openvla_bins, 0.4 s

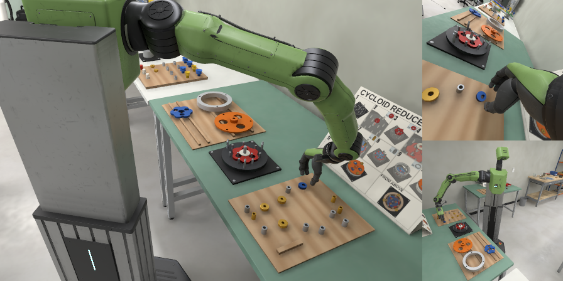R 323 119 1042, -5 84 55, -23 -54 81, 38, tips 15 20 124, 24 73 125, 6 73 125, -10 40 66. Base. Camera 1570, 2 -83 -56

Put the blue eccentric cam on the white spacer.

118 142 136 130 149 140 100 128 128 128 128 128 128 128 128 128 128 128 128 128 128 128
